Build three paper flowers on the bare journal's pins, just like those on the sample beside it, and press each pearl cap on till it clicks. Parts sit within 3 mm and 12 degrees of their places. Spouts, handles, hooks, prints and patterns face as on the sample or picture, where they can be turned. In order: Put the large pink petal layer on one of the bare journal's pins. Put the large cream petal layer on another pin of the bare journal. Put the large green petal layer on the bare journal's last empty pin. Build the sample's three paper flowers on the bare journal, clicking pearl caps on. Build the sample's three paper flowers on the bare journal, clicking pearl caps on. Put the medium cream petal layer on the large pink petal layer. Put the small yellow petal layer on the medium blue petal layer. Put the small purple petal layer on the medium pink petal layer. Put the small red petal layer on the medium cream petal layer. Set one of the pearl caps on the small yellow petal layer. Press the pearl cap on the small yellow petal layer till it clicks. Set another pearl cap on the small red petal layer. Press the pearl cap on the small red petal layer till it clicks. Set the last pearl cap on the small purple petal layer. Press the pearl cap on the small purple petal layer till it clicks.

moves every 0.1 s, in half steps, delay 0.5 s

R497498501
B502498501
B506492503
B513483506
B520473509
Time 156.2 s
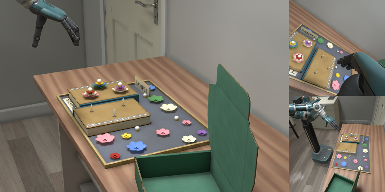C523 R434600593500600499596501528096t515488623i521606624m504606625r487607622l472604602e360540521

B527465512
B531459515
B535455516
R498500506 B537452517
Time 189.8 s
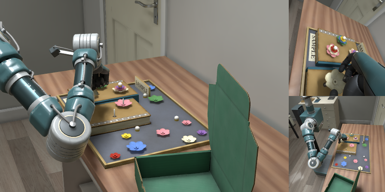C523 R458648601498600496510504599026t517518606i516575607m506544573r490541565l478539559e455632505

R500518500
R499510502502500501500
R498506504
R497506503
R497506501
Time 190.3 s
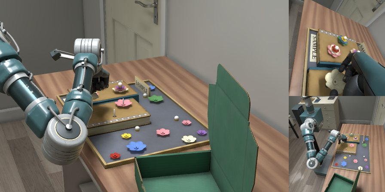C523 R457651601495600500510501599026t517518606i516575607m506544573r490541565l478539559e452633502

R497506501
hold
hold
Rt500501500i500499500
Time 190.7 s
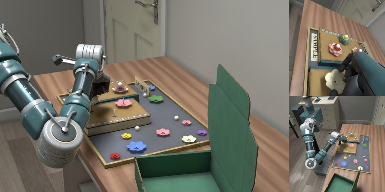C523 R458654601493600502510499599026t517518606i516575607m506544573r490541565l478539559e450633500

hold
hold
R497504501
R497508501
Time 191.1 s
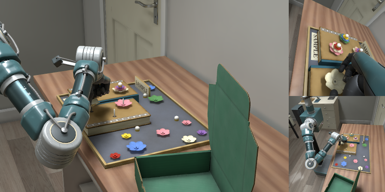C523 R458655601493600502510499599026t517518606i516575607m506544573r490541565l478539559e450634500

R497514501
R497516501
R497516501
R497514501t500499500i500501500
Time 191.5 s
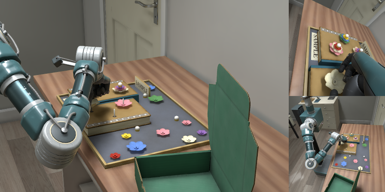C523 R458655601493600502510499599026t516519606i516575607m506544573r490541565l478539559e450634500

R497510501m500500501r500500501
Rt500498500i500502500l500500501
Rt499498500i499503500m500500501
R497500501t499497501m500500501
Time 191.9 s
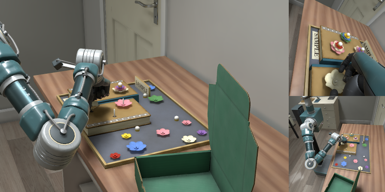C523 R458657601493600502510499599025t516519606i516575607m506544573r490541565l478539559e449634500

Rt499496503i499503503
hold
hold
hold
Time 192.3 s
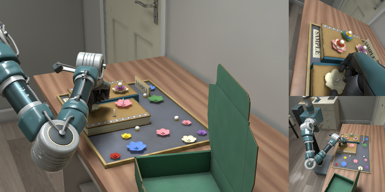C523 R457660601493600502510499599027t517518606i516576607m506544573r490541565l478539559e448635499

hold
hold
hold
hold
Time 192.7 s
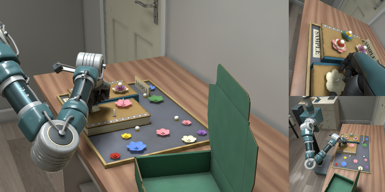C523 R457660601493600502510499599033t515514609i515580610m506544574r490541565l478539559e448635499

hold
hold
hold
hold
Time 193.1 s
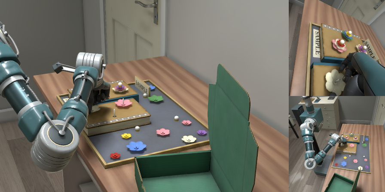C523 R457660601493600502510499599033t515513609i515580610m506544574r490541565l478539559e448635499

hold
hold
hold
hold
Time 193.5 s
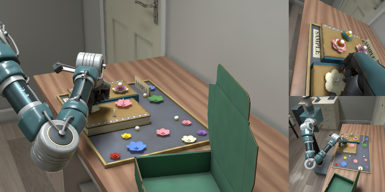C523 R457660601493600502510499599033t515513609i515580610m506544574r490541565l478539559e448635499

hold
hold
R504486506
R514474513500502500500t500501500
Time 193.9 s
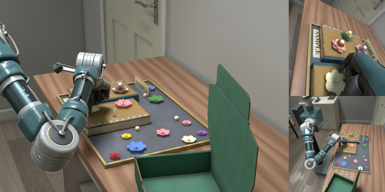C523 R457660601493600502510499599033t515513609i515580610m506544574r490541565l478539559e448635499

R539468530498504499500t500503500i500497499m500500499
R562470547499508497500t500501498i500499498m500500501
R579474559499508497500t500502500i500498500m500500499
R584478563497508497500t500505499i500495499m500500497r500500498l501500498
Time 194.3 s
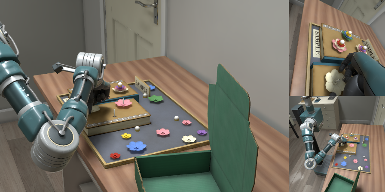C523 R457660601493600502510499599033t515513609i515580610m506544574r490541565l478539559e448635499

R588482564498508495500t500500499i500501499m500500501r500499501l501500500
R588488564498510495500m500500501
R588496563500510496500m500500502l500500501
R588504564500508496500
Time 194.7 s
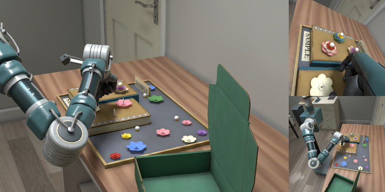C523 R465654607494600501513499599031t516515609i516578609m506544574r490541565l478539559e454636507

R588516563498508495500
R583530560498508495500
R570548550500508496500
R553558538
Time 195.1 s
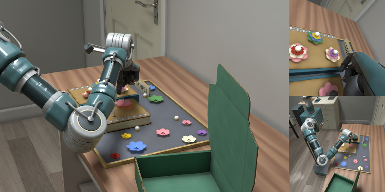C523 R483651620496600500519501598029t515516608i516578608m506543574r490540566l479539559e464636524

R532550523
R515534511499502497500
R503520503
hold
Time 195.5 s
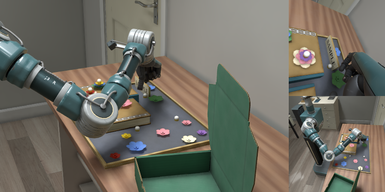C523 R502654633498600499524502597031t516515607i516579608m506544574r490540566l479539559e469634539

R497502501
R497500501
hold
hold
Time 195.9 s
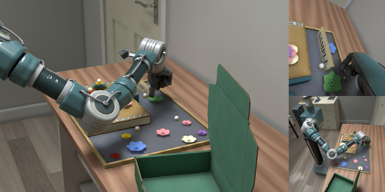C523 R510663639499600499527502596031t516515607i516579608m506544574r490540566l479539559e469635546

R497506501
R500512500501502498500
R500518500
R500516500
R497512501
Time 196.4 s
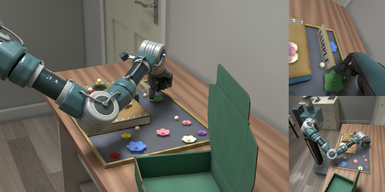C523 R510665639499600498527502596031t516515607i516579608m506544574r490540566l479539559e468636546

hold
hold
Rt500502499i500497499
Rt501504499i501495499
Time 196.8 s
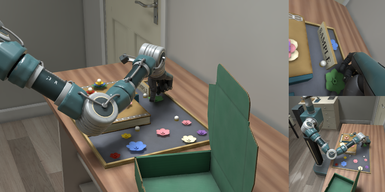C523 R510667639500600499528501596031t516515607i516579608m506544574r490540566l479539559e468637546

Rt500501500i500499500
Rt500502500i500498500m500500498r500501498l500500499
R497500501m500500499r500501500l501500500
Rm500500499r500500499l500500499
Ri500498499m500500499r500500498l500500499
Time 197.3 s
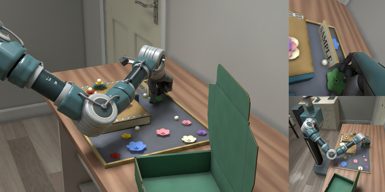C523 R510669639500600499528501596029t516516607i516577608m506544574r490540566l479539559e467638546

Rt500502499m500500498l500500498
Ri500498500m500500498
Rr500500499
Rm500500499
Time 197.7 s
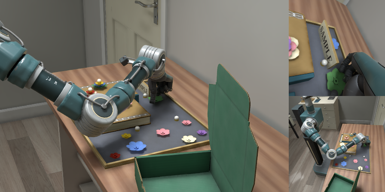C523 R510669639500600499528501596026t516518607i516575608m506544573r490540566l479539559e467638546

R497498501
R497496501
R497492501
R497488501
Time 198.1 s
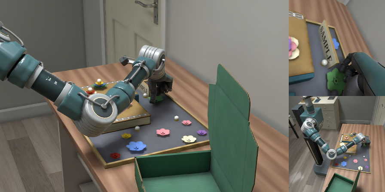C523 R510669639500600499528501596026t516519606i516575607m506544571r490540563l479539557e467638546

R497480501t501501500i500499500r500501499l500501499
R497472501i500499500
R499468502
R497472501t500501500
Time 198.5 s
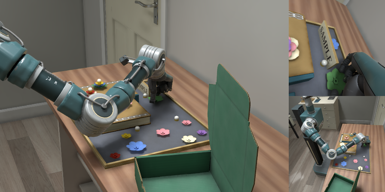C523 R510668639500600499528501596025t516519606i516574608m506544571r490540563l479539557e467637546

R497484501
Rl500499501
Rm500500501r500500501
hold
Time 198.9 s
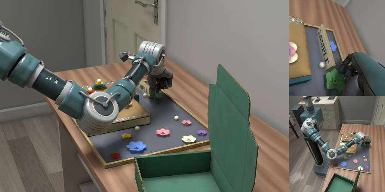C523 R510664639500600499528501596023t517520606i517573607m506544571r490541562l479540556e468636546

R496498498t500499500
R488494488502498501500i500501500m500500501r500499501l501500501
R479490473
R462482453503496499500m500500501
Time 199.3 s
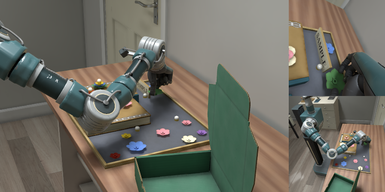C523 R510661639500600499528501596022t516521606i517573607m506544571r490541562l478540557e469635546

R450474435504492500500r500500501
R442468422504490500500
R439468419504490500500
R436468417504490500500
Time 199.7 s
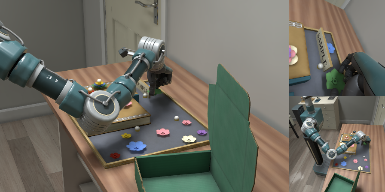C523 R509661637500600500527500596023t516521606i517573607m506544572r490540564l479539558e469635545

R434468417506490501500
R435470415506488501500
R436474416506488501500m500500501
R440482422504490500500
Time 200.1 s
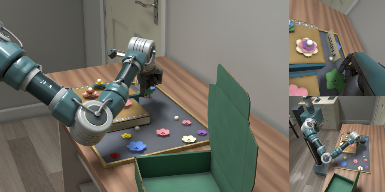C523 R499655623500600503522497597023t516520606i517574607m506544572r491540565l479539558e466636531

R446490433504492500500l500500501
R461498455
R476504474
R490506489499498502500
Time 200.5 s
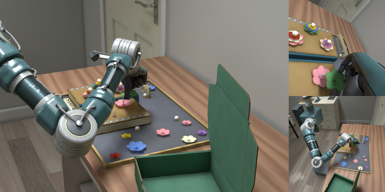C523 R487649606501600507515493599023t516520606i517574607m506544572r491540565l479539558e458634511

hold
hold
R497500501
hold
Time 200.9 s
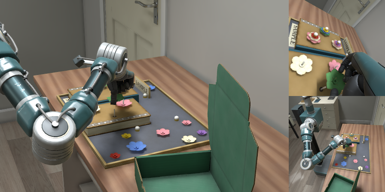C523 R478648594501600510510490599023t516520606i517574607m506544573r491540565l479539559e449627494

hold
R496508500497500497500
R494518499493500495500
R493522501493500495500
R495522502493500495500
R498516504
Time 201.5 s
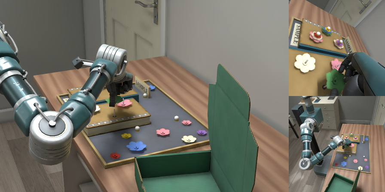C523 R477649593500600510510490599023t516520606i517574607m506544573r491540565l479539559e448625492

R500510504
R501506503
R497506501t500501500i500498500
R497506501
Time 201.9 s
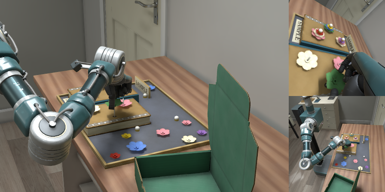C523 R477652592502600507510493599023t516520606i517574607m506544573r491540565l479539559e447626492

R497504501t500500501i499500500
R497502501i500501500
hold
hold
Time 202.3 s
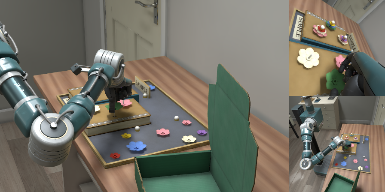C523 R477654593504600505509495599023t516520606i517574607m506544573r491540565l479539559e447627493

Rt500500499
R497500501
R496504500
R496510498
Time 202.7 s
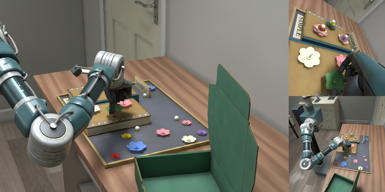C523 R477655593504600505509495599023t516521607i517573608m506544573r491540565l479539559e447627492

R496514498
R497516501
R497516501
R497514501
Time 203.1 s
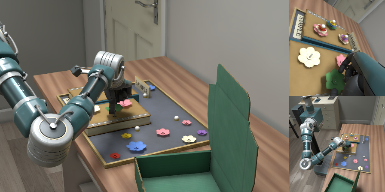C523 R477655593504600505509495599023t516521606i517573608m506544573r491540565l479539559e447627492

R497508501t500499500i500501500
R497504501t500498501i500502500r500500501
Rt500497501i500502500m500500501l500500501
Rt499497501i499503500
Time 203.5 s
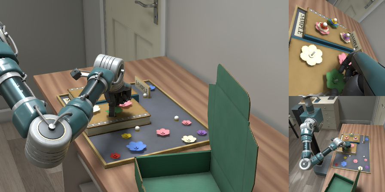C523 R477658592504600505509495599023t516521606i517573608m506544573r491540565l479539559e446628492

Rt499497500
hold
Rt500499500i500501500
hold
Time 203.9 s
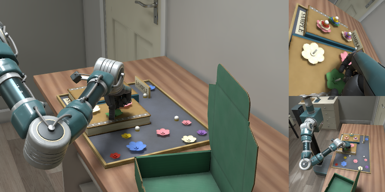C523 R477660592504600505509495599024t516520606i517574608m506544573r491540565l479539559e445628492

hold
hold
hold
hold
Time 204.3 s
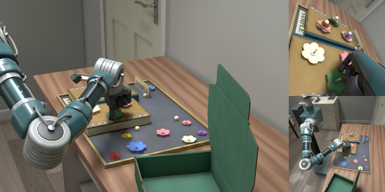C523 R477660592504600505509495599029t516516607i516577608m506544574r491540566l479539560e445628492

hold
hold
hold
hold
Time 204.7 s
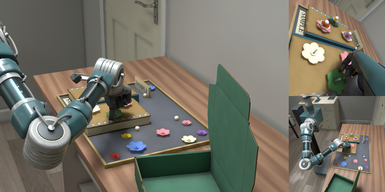C523 R477660592504600505509495599030t516516607i516578608m506544574r491540566l479539560e445628492

hold
hold
hold
hold
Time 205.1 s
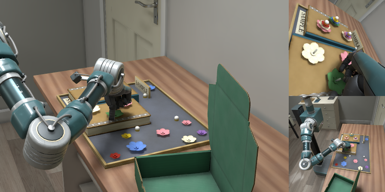C523 R477660592504600505509495599030t516516607i516578608m506544574r491540566l479539560e445628492

hold
hold
R503488499500502500500
R513480495499506502500t500502500i500498500
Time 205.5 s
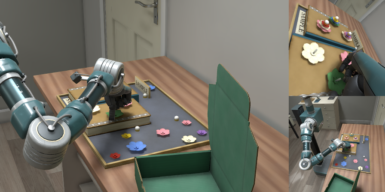C523 R477660592504600505509495599030t516516607i516578608m506544574r491540566l479539560e445628492

R539482484497516501500t500503499i500497499m500500499l500500499
R564494473497524503500t500502500i500498500m500500501l501500500
R583504464497530503500m500500501l501500500
R591512461497532503500m500500501l500500501
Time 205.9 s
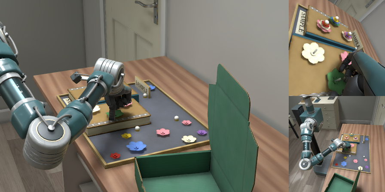C523 R477660592504600505510495599030t516516607i516578608m506544574r491540566l479539560e445628492

R592518459497532503500
R588520462497530503500m500500499
R580522467497524501500
R567524472498516499500l500500499
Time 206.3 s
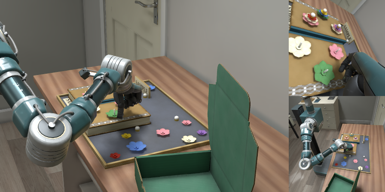C523 R487658588502600503522497598026t516518607i516575607m506544574r491540566l479539560e446627491

R543520482500508500500
R523510488500504500500
R509504495
R503502499
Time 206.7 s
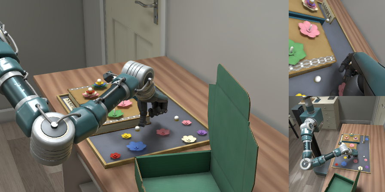C523 R506661580500600500543500590026t516518607i516576608m506544574r491540566l479539560e448627493

hold
hold
hold
R497506501498502499500
